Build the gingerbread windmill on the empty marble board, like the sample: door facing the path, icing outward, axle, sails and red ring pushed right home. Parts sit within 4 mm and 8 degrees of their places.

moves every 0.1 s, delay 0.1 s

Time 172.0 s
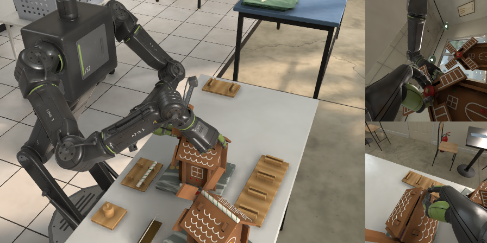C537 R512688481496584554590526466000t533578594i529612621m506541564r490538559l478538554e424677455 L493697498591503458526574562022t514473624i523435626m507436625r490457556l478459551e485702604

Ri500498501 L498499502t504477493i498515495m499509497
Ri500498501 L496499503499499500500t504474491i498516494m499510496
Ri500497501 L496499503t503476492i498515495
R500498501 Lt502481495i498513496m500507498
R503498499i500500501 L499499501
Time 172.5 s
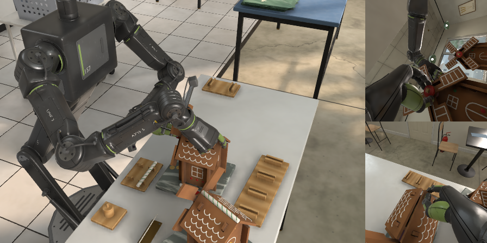C537 R512688482496584554590526466000t533578594i529609621m506541564r490538559l478538554e424677455 L492697499591503459525574562022t515473624i524436625m506437625r490457556l478459551e484702604

R506497498i500501500 L500499500
R508497498
R508497498 L500499501
R505497499
hold
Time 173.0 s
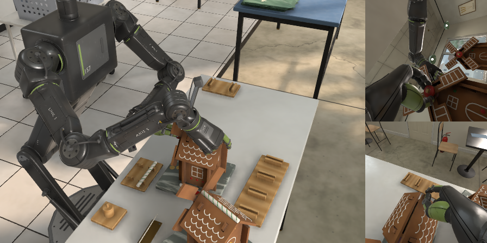C537 R515688480496584554590526466000t533578594i529610621m506541564r490538559l478538554e427676456 L493697498591503459525574562022t515473624i524436625m506437625r490457556l478459551e484702604

R499499501
hold
Lt502485496i499509497m500505498
Lt501495499i500503499m500502499
Lt500501500i500499500m500499500
Lt500503500i499497500m500497500
Lt500505500i499495500m500495500
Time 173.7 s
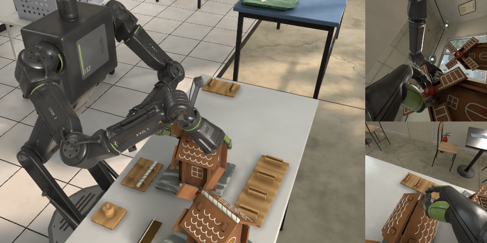C537 R515688480496584554590526466000t533578594i529610621m506541564r490538559l478538554e427676456 L493697499591503459525574562024t515475625i524434626m506436625r490457556l478459551e484702604

Lt500509500i500490500m500488500r500502504l500500503
Lt500506500i500493500m500491500r500501504l500501503
Lt500502500m500495500r500502507l501502506
Ll500501503
Lr500500504
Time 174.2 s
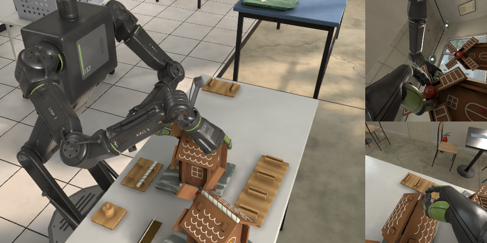C537 R515688480496584554590526466000t533578594i529610621m506541564r490538559l478538554e427676456 L493697499591503459525574562042t515482625i523425626m506425625r490459560l478460554e484702604

R501498501 Lr500500502l500500502
R506497499 L498499503r500500502
R511493496 L495500505
R512480496 L487500509r500500501l501500501e499501503
R510470497 L482499510l501500501e498502502
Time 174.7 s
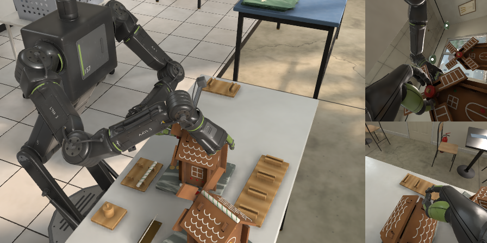C537 R518686478496584554590526466000t533578594i529610621m506541564r490538559l478538554e429674457 L492697499591503459525574562041t515481625i523425626m506425625r490460565l478460558e484702605

R505477499499500499500 L486499507e502497498
R500491501 Ll500500501e508491494
R498497500 L498499501500500500500t500496500i500504500m500503500e511487492
R492490491497497499500 L494499499501499504500t500494500i500505500m500505500e503495490
R482479480494494498500 L486498498501497510500i500505500e492506487
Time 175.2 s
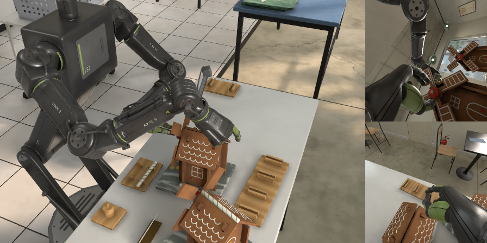C537 R521678477496584553591525466000t533578594i529610621m506541564r490538559l478538554e433668457 L486697502591503459525574562040t515481625i523426626m506426625r490459566l478461559e486700603

R471476473492492497500 L485499492501495514500t500499500i500501500m500502500
R463480471491491497500e474490479 L491500484501494516500t501494499i500504499m500503499l501500500
R460486470490491497500 L497500480501493517500t500498500i500502500m500502500
R459489470490491497500 L499501479501493517500t501493498i500504499m500503499
R460491471491490497500 L500502479501494517500t500501500i501500500m500501500e483501472
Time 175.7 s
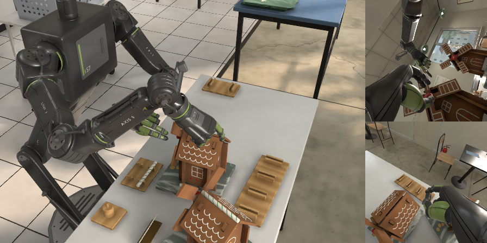C537 R503669460495593537596515477000t533578594i529610621m506541564r490538559l478537554e417664446 L482698494590530469497576565026t515473624i523432625m506432625r490459566l479460559e476705590

R459490472490490497500 L501502480500494518500e487496471
R459491472490491497500 L501502481500494517500i500499501e487494472
R458492472490491497500 L500502481501494517500e490489471
R457494472490490497500 L498504481501494517500e495483470
R457495471490490497500 L498506481501494518500e497480470
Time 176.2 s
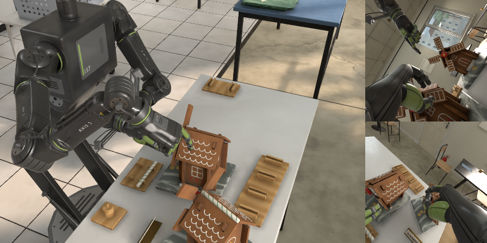C537 R483665445496598520599506491000t533578594i529610621m506541564r490538559l478538554e401662440 L482701484580556479468570564027t515474624i524432626m506432625r490459566l479460559e471702578

R459497472491491497500 L496508485501494518500e497481474
R460499475491492497500 L493510490501494517500e497483479
R469503482493493498500 L491512498501494517500e498486485
R480506488495495499500 L489512506501494518500e501489490
R491505495497497500500 L490510511501494518500e504490494
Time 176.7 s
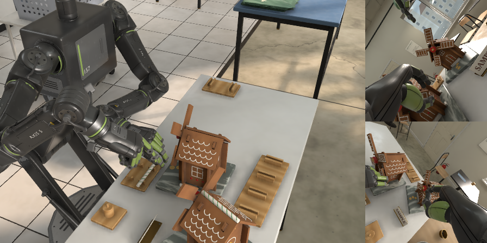C537 R462665430500600503600500507000t533578594i529610621m506541564r490538559l478538554e378659437 L478708477560579489440554560027t515474624i524433626m506432625r490459566l479460559e470693565

R497501500499499500500 L491509513501494517500e506491496
L491509514501493517500e507491498
L491510515501493517500e508493500
L492509515501494517500e509493502
L492510516502494518500e509494504
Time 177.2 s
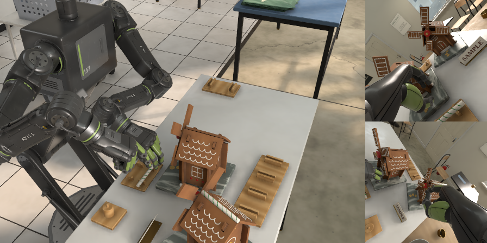C537 R460667428500600500600500509000t533578594i529610621m506541564r490538559l478538554e375659438 L472714484532595496419530551027t515474624i524433626m506432625r490459566l479460559e474688565

L493511514502494517500e508496505
L495513512501494516500e507499506
L497511508501495513500e505500505
L498508505501497509500e503500503
L499504503500498505500e502499501
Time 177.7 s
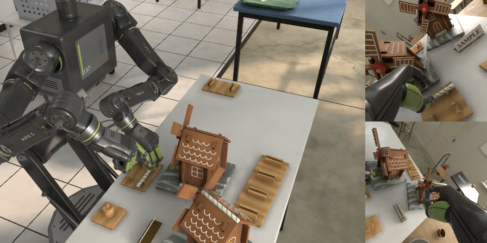C537 R460667428500600500600500509000t533578594i529610621m506541564r490538559l478538554e375659438 L467722490502600500409501541027t515474624i524433626m506432625r490459566l479460559e478687568

hold
L499499501
hold
L500500501
L500505502500501500500e502498500
L500513503500501499500e505496501
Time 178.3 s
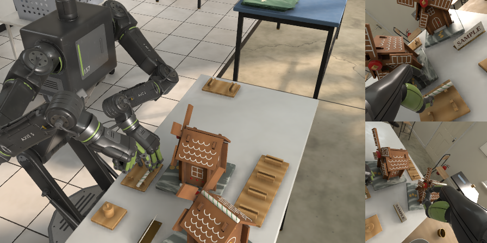C537 R460667428500600500600500509000t533578594i529610621m506541564r490538559l478537554e375659438 L467723490498600500409498540027t515474624i524433626m506432625r490459566l479460559e479687569

L500517503e503498502
L500517503
L500511502
hold
L499499501
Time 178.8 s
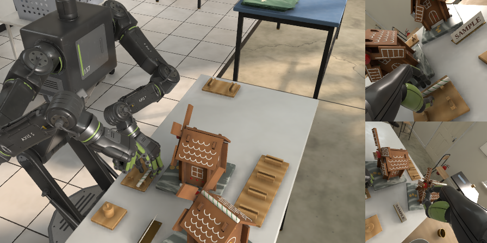C537 R460667428500600500600500509000t533578594i529610621m506541564r490538559l478538554e375659438 L468731491499600500409499541027t515474624i524433626m506432625r490459566l479460559e480687570

Lt500497501i500505500m500502501
Lt500496501i500506500m500504501
Lt500495500i500507499m500504500
Lt500494500i500507500m500506500
Lt500494500i500506500m500505500
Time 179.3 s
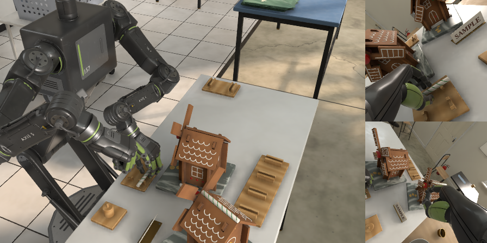C537 R460667428500600500600500509000t533578594i529610621m506541564r490538559l478538554e375659438 L467731491499600500409499541017t515470625i524439625m506436625r490459566l479460559e480687570

Lt500495500i500505500m500505500
Lt500494500i500507500m500506500
Lt500499499i500502499
Lm500505500
Lt500492498i499506498m500501499
